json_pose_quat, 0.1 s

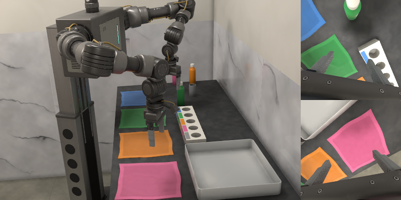R 460 -347 183, 0 0 -100, 0 -100 0, 110. L 341 270 162, 0 -1 -100, 93 -36 0, 87. Base. Camera 879 -1537 855, -32 87 -38, 94 32 -5
{"right": {"position": [0.460, -0.347, 0.183], "rotation": [0.000, 1.000, 0.000, -0.001], "gripper": 0.110}, "left": {"position": [0.341, 0.270, 0.162], "rotation": [0.003, 0.825, 0.565, -0.002], "gripper": 0.087}, "base": [0.000, 0.000, 0.000]}

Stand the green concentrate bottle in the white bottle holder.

{"right": {"position": [0.461, -0.347, 0.183]}, "left": {"position": [0.345, 0.296, 0.163], "rotation": [0.003, 0.779, 0.628, -0.001]}}
